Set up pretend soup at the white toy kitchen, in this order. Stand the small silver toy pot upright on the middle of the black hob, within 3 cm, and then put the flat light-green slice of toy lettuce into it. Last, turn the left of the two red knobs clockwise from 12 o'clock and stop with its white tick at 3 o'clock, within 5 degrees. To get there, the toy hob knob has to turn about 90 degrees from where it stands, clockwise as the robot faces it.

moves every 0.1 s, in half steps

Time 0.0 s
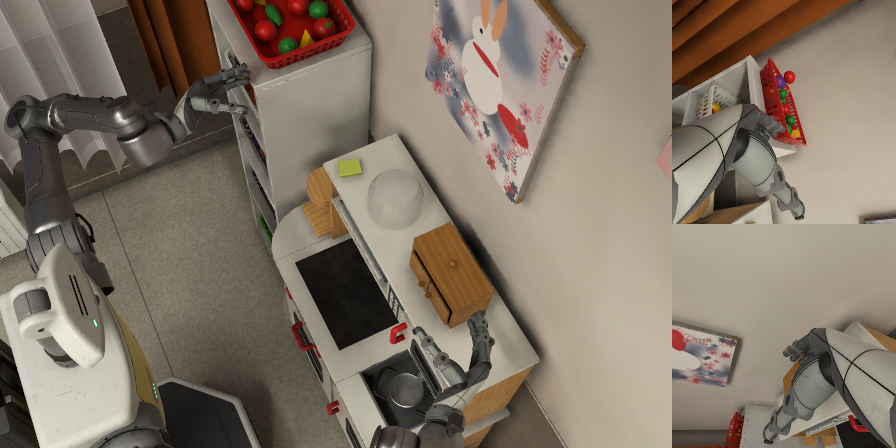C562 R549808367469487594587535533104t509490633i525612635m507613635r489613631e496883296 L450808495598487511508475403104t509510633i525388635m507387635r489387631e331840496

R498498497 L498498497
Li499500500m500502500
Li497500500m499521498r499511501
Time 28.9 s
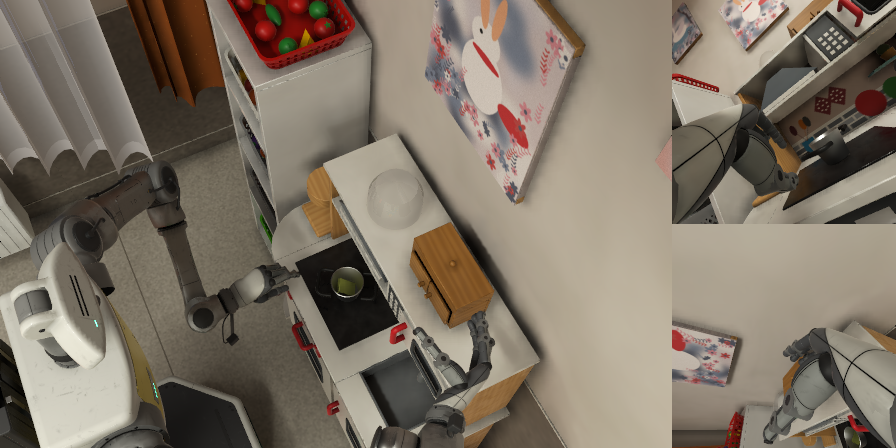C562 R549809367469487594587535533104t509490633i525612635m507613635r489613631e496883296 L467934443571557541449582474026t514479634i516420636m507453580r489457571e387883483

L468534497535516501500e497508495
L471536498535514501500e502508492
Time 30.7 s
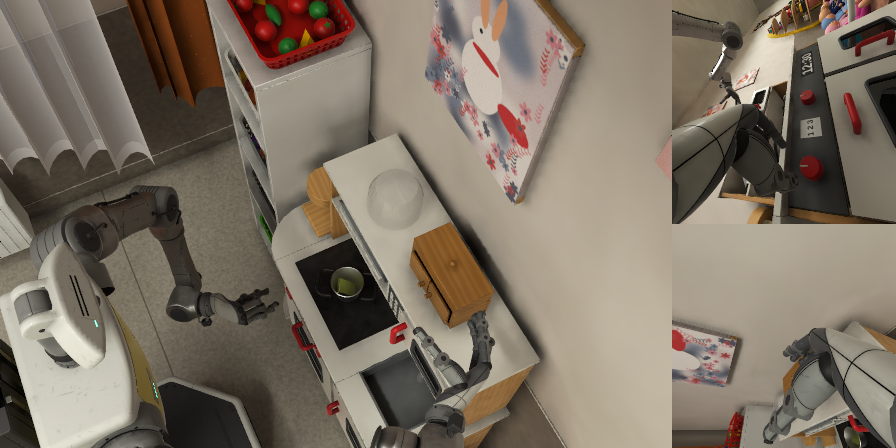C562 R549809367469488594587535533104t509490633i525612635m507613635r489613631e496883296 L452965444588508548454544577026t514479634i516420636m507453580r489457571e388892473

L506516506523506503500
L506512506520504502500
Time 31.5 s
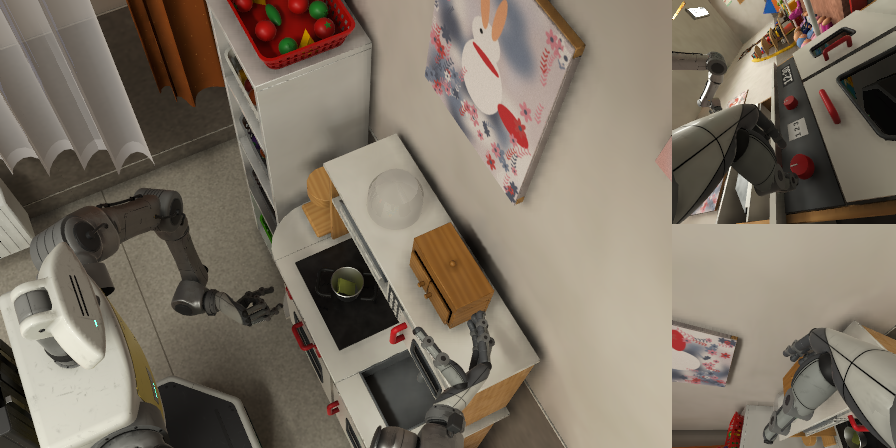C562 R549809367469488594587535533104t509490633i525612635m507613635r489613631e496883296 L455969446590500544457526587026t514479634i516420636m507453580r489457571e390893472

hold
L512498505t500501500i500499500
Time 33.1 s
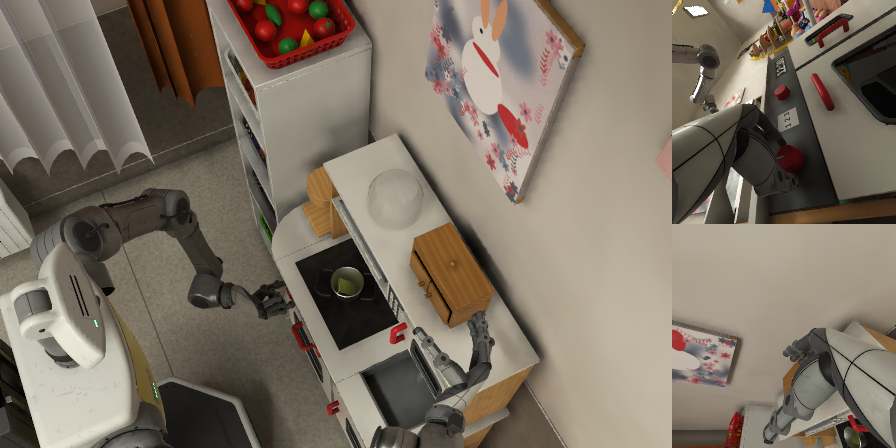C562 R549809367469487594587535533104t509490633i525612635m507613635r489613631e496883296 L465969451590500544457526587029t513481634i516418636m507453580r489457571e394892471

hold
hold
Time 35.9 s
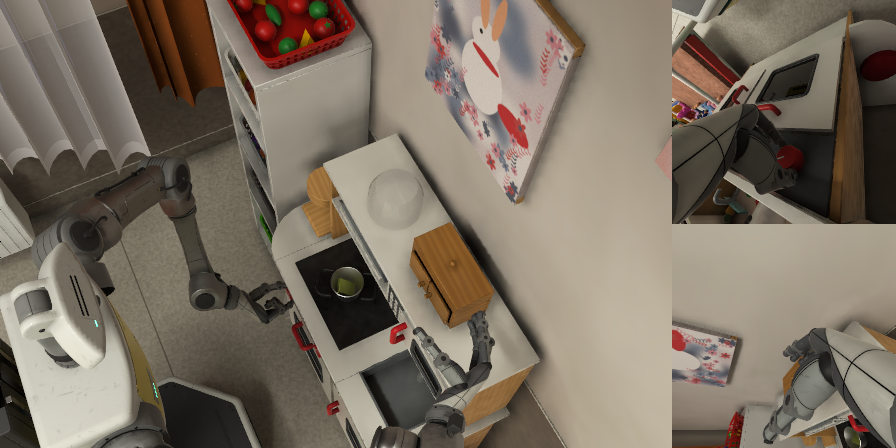C562 R549809367469487594587535533104t509490633i525612635m507613635r489613631e496882296 L465969450590500544473421555019t515473634i517425635m507452568r489454560e396877484

L497498502551500524500t500483496
L497498502544500521500t500483496e522504490
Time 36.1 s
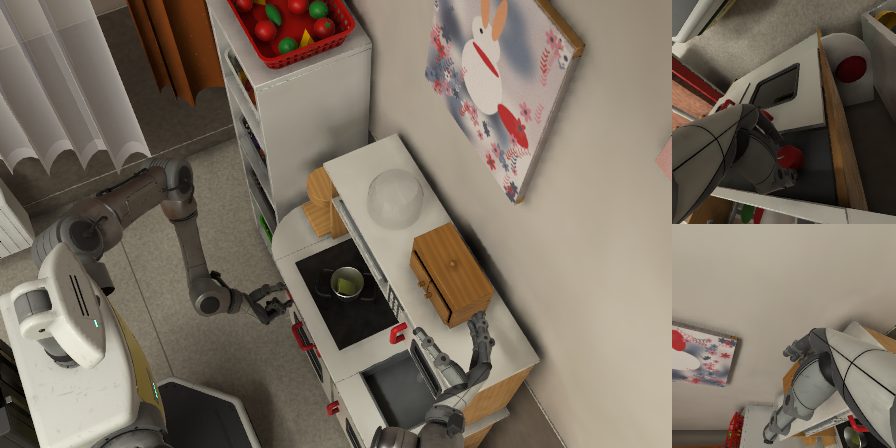C562 R549809367469487594587535533104t509490633i525612635m507613635r489613631e496882296 L465970450590500544481410540019t515473634i517425635m507452568r489454560e398877483

L497498502536498518500t500483496
L497498502526498513500t500483496
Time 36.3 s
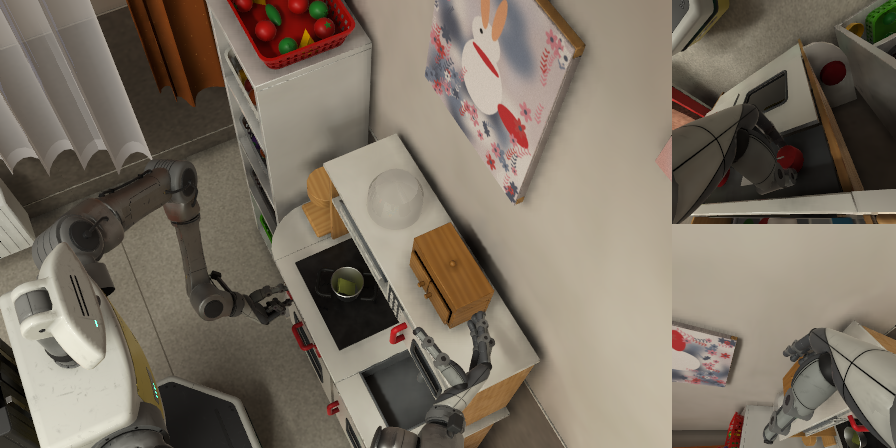C562 R549809367469487594587535533104t509490633i525612635m507613635r489613631e496883296 L465970450590500544487405527019t515473634i516425636m507452568r489454560e400878482

Lt500483496
Lt500482496
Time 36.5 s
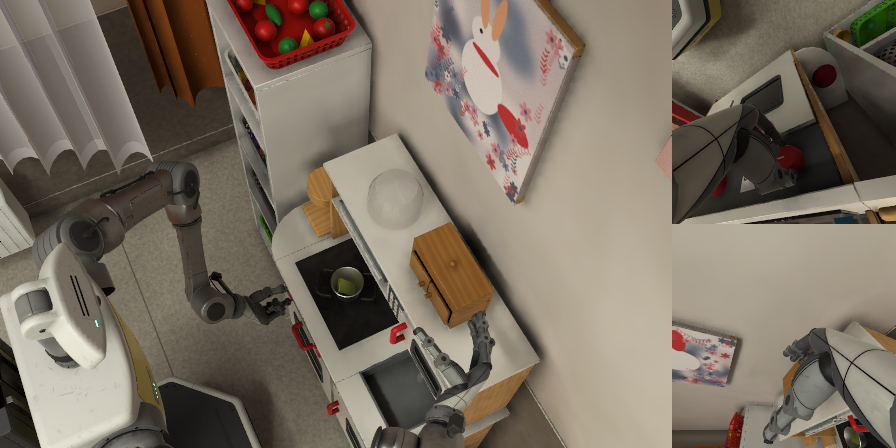C562 R549809367469487594587535533104t509490633i525612635m507613635r489613631e496882296 L465970450590500544490403522019t515473634i517425636m507452568r489454560e401878482

Lt500483495
Lt500483495
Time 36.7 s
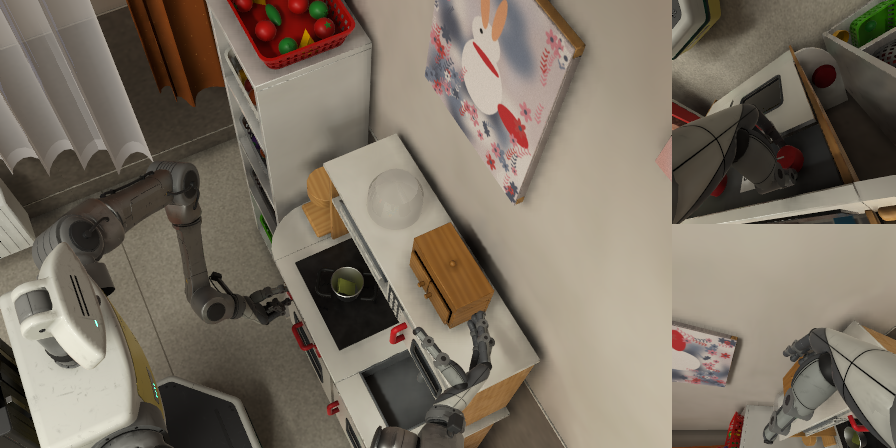C562 R549809367469487594587535533104t509490633i525612635m507613635r489613631e496882296 L465970450590500544490403522019t515473634i517425636m507452568r489454560e401878482

Lt500491498i501511498
Lt500500501i500501500
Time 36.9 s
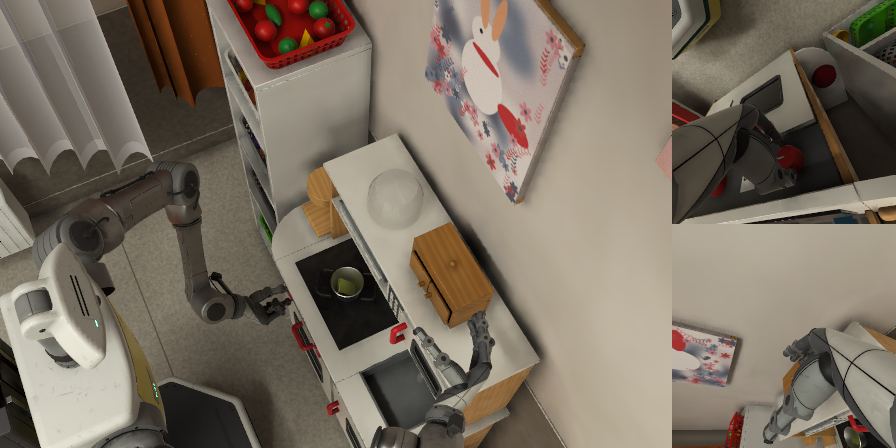C562 R549809367469487594587535533104t509490633i525612635m507613635r489613631e496882296 L465970450590500544490403522019t515473634i516425636m507452568r489454560e401878482

L487496498t500501500i500499500
L475496489
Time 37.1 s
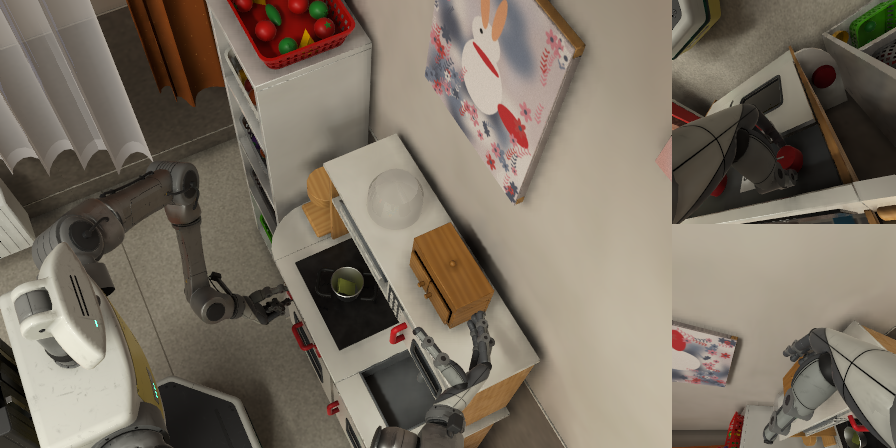C562 R549809367469487594587535533104t509490633i525612635m507613635r489613631e496882296 L464970450590500544490403522021t514474634i516422636m507452568r489454560e400878482

L458494478t500501500i501500500
L438488469t500502500e451520503
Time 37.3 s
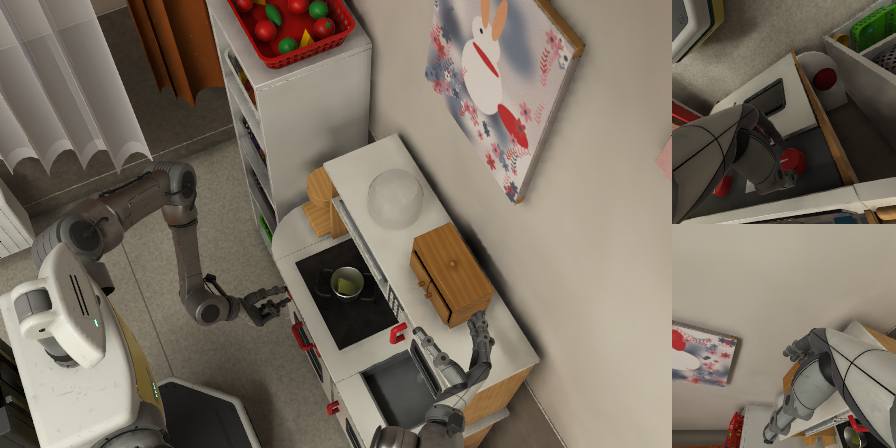C562 R549809367469487594587535533104t509490633i525612635m507613635r489613631e496882296 L460969448590501544490403522021t514475634i516423636m507452568r489454560e398879482

L429478465t499505500i500496500m500501504r500501504e443518505
L430464467t499505500m500501506r500501506
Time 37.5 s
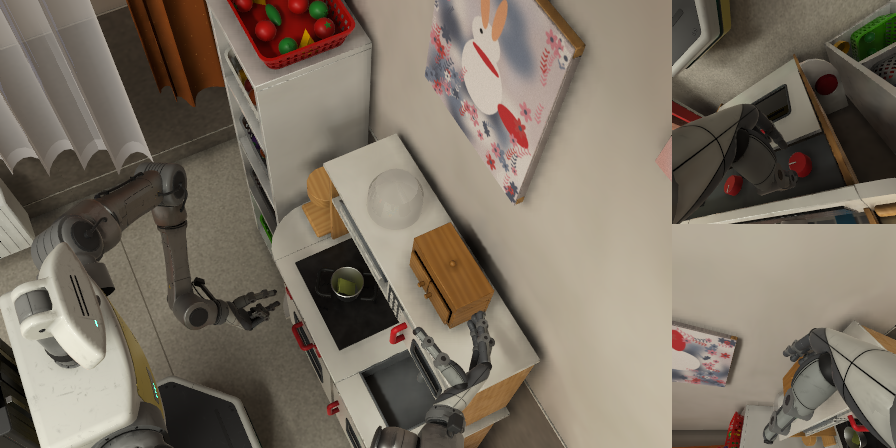C562 R549809367469487594587535533104t509490633i525612635m507613635r489613631e496883296 L453967445590501544490403522023t514477634i517422636m507452569r489454561e392881483

L445460472m500500506r500501506
L459468477m499500507r500501506
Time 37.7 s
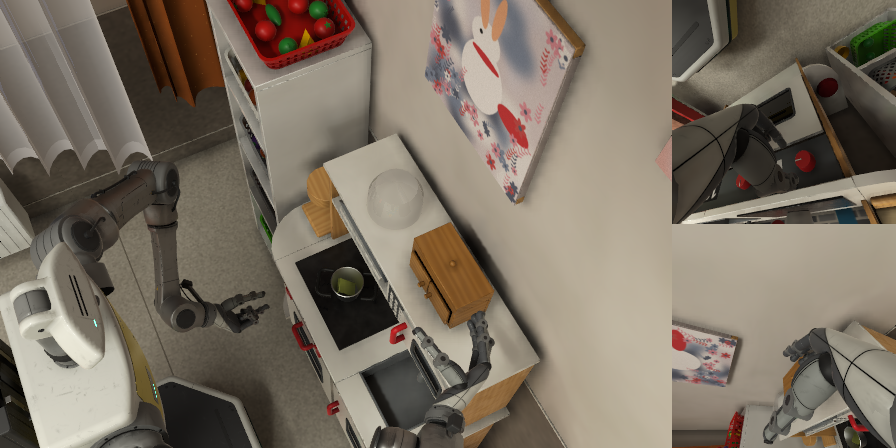C562 R549808366469487594587535533104t509490633i525612635m507613635r489613631e496882296 L447963442590501544490403522028t514480634i516419636m507453574r489455566e388881484

L476480486m499500506r500501505
Lr500501504
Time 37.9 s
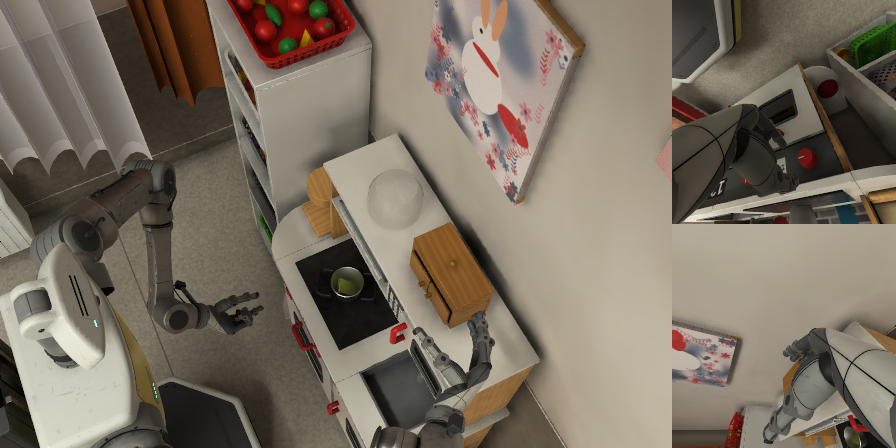C562 R549809367469487594587535533104t509490633i525612635m507613635r489613631e496882296 L444961440590501544490403522028t514480634i516419636m507453578r489456569e387881484

L496496498m500500502
hold
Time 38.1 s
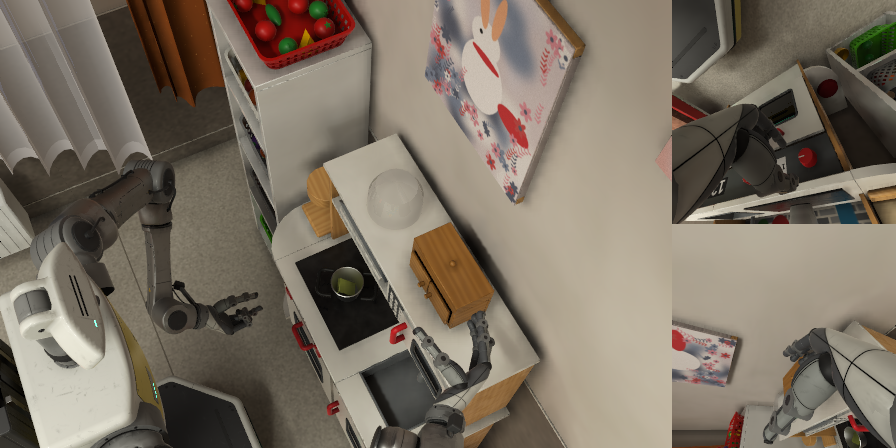C562 R549809367469487594587535533104t509490633i525612635m507613635r489613631e496882296 L444961440590500544490403522028t514480634i516419636m506453579r489456571e386881484

hold
L500498500
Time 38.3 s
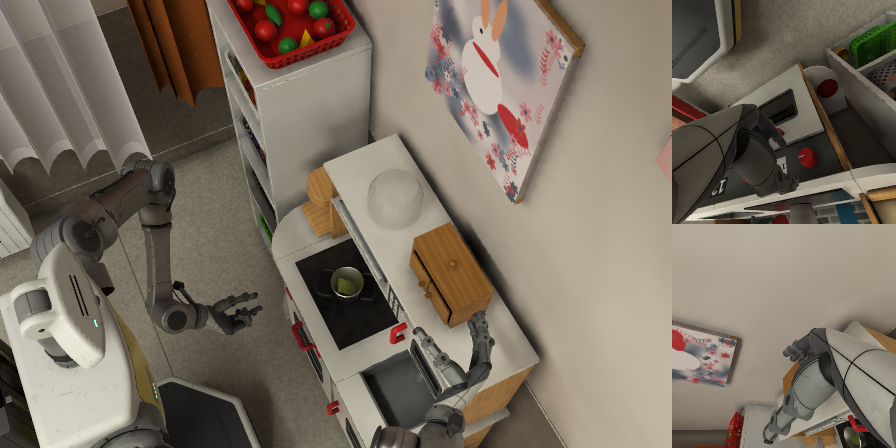C562 R549809367469487594587535533104t509490633i525612635m507613635r489613631e496882296 L443961440590500544489403522028t514480634i516419636m507453580r489456571e386881484

hold
hold
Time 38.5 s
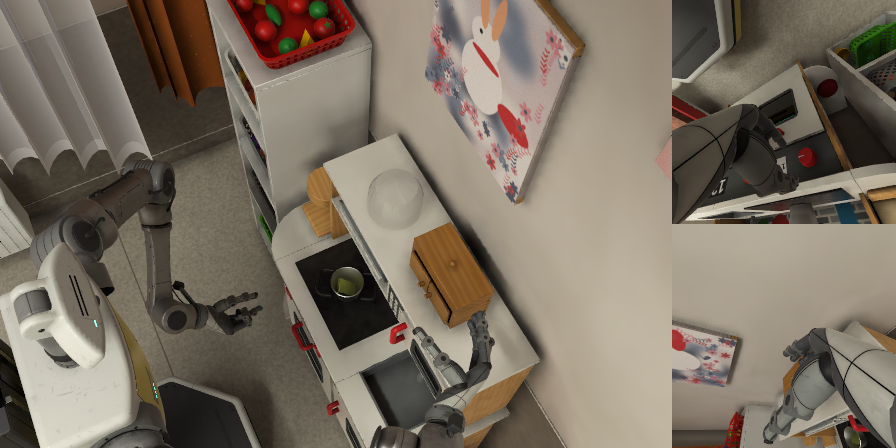C562 R549809367469487594587535533104t509490633i525612635m507613635r489613631e496882296 L444961440590500544489403522028t514480634i516419636m507453580r489456571e386881484

hold
hold
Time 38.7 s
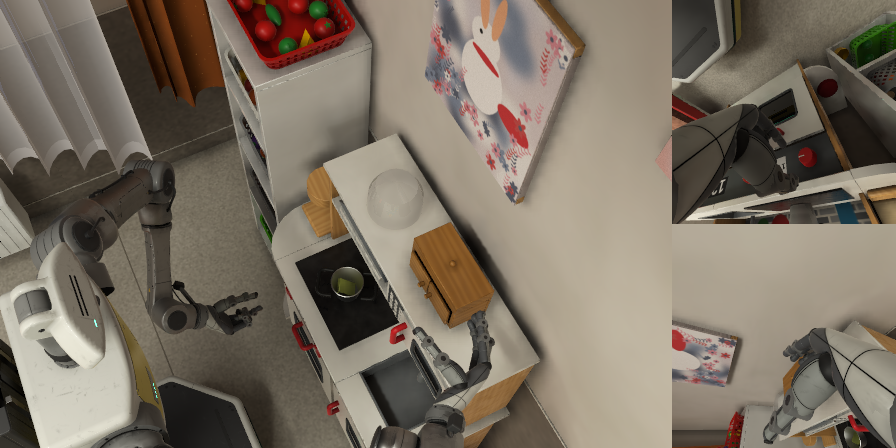C562 R549809367469487594587535533104t509490633i525612635m507613635r489613631e496882296 L444961440590500544489403522028t514480634i516419636m507453580r489456571e386881484

hold
hold
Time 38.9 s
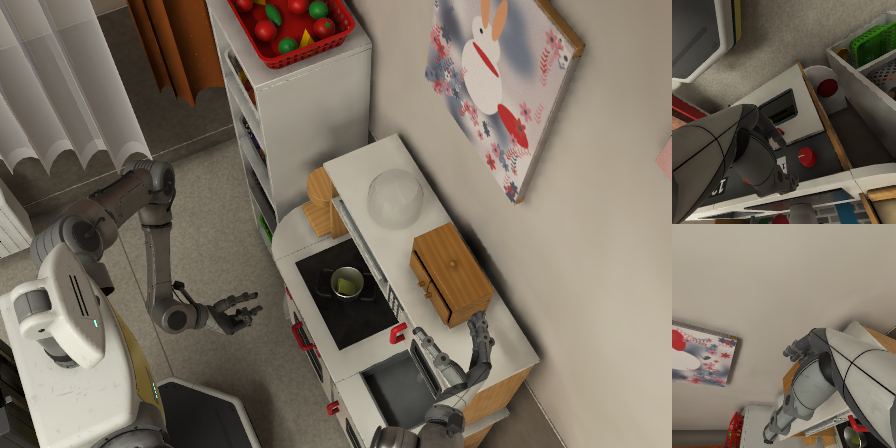C562 R549809367469487594587535533104t509490633i525612635m507613635r489613631e496882296 L444961440590500544489403522028t514480634i516419636m507453580r489456571e386881484

hold
hold
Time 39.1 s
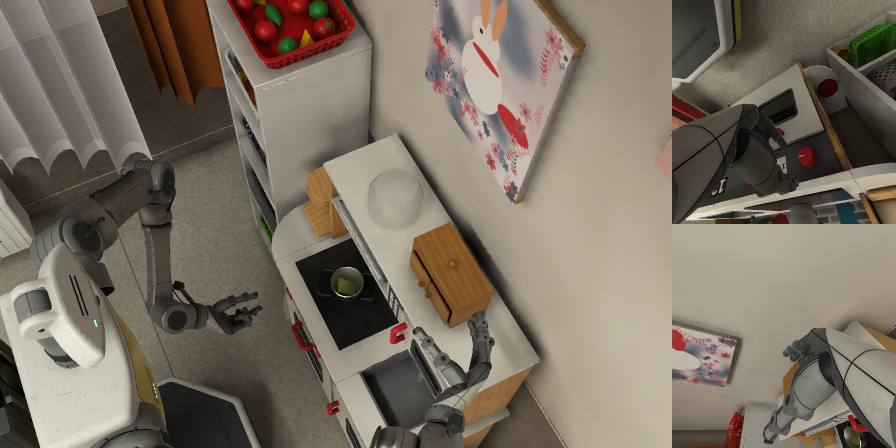C562 R549809367469487594587535533104t509490633i525612635m507613635r489613631e496882296 L444961440590500544489403522028t514480634i516419636m507453580r489456571e386881484

hold
hold
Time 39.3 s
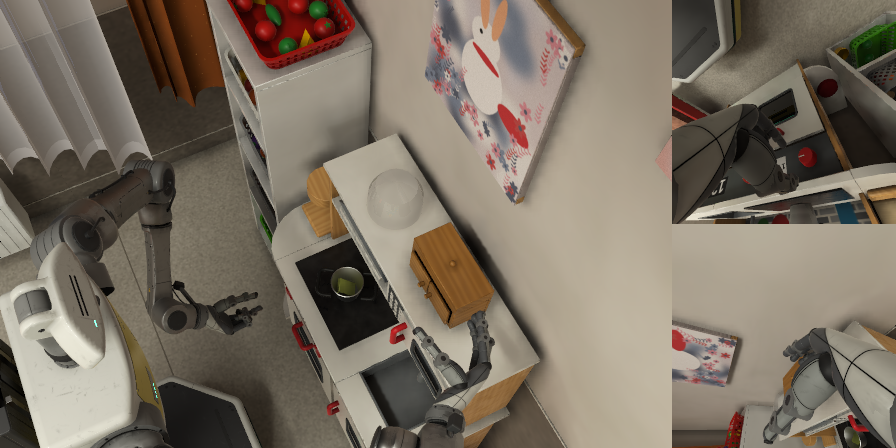C562 R549809367469487594587535533104t509490633i525612635m507613635r489613631e496882296 L444961440590500544489403522028t514480634i516419636m507453580r489456571e386881484

done
